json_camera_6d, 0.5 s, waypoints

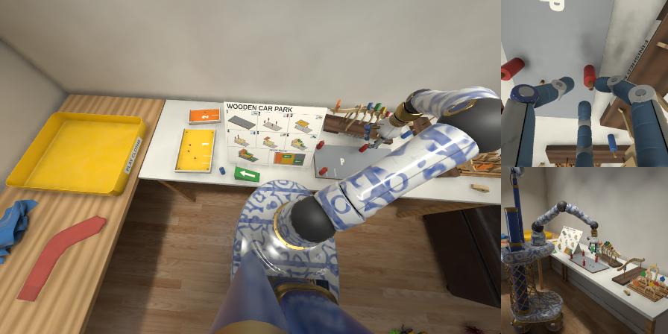R 564 -116 776, 3 39 92, 47 -82 33, 30, tips 0 -23 147, 20 12 147, -20 12 147. Base. Camera 784, 0 -40 -92
{"arm": {"position": [0.564, -0.116, 0.776], "rotation": [-0.882, -0.423, 0.210, 0.471, -0.817, 0.332], "gripper": 0.030, "thumb": [0.000, -0.023, 0.147], "index": [0.020, 0.012, 0.147], "middle": [-0.020, 0.012, 0.147]}, "base": [0.000, 0.000, 0.000]}

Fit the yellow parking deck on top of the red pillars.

{"arm": {"position": [0.402, -0.029, 0.734], "rotation": [-0.975, -0.020, 0.222, 0.118, -0.891, 0.439], "gripper": 0.029, "thumb": [0.000, -0.022, 0.147], "index": [0.020, 0.011, 0.147], "middle": [-0.019, 0.011, 0.147]}, "base": [0.000, 0.000, 0.000]}
